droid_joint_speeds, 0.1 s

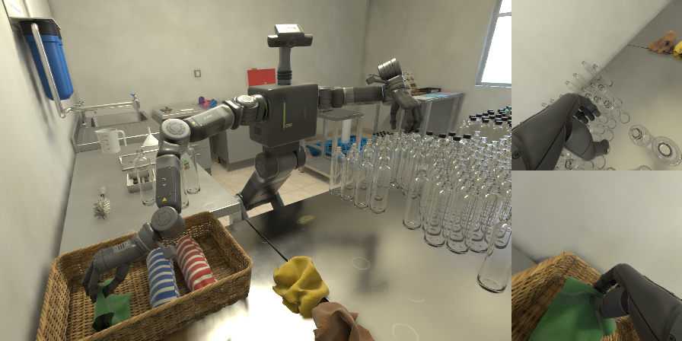R joints 67 79 -101 60 26 -60 115, 327 -849 103, -1 -49 -87, -3 -87 49, 0, tips 17 43 123, 21 58 126, 4 57 126, -13 49 122, -27 52 110. L joints 91 54 -63 121 75 -89 48, 436 183 349, 0 0 -100, -97 26 0, 46, tips 15 -16 124, 21 -78 125, 4 -78 125, -13 -78 122, -27 -80 110. Torso joints 317. Base. Camera 947 -806 604, -77 51 -38, 57 82 -4

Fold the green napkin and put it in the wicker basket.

[0.37, -0.14, -0.64, -0.35, 0.29, 0.32, 0.03, 1.00, 0.000, 0.000, 0.000, 0.000, 0.000, 0.000, 0.000, 0.000, 0.000, 0.000, 0.000, 0.000, 0.000, 0.000, 0.000, 0.01, 0.00, 0.00, 0.00, 0.01, -0.01, 0.00, 0.52, 0.000, 0.000, 0.000, 0.000, 0.000, 0.000, 0.000, 0.000, 0.000, 0.000, 0.000, 0.000, 0.000, 0.000, 0.000, -0.004, 0.000, 0.000, 0.00]
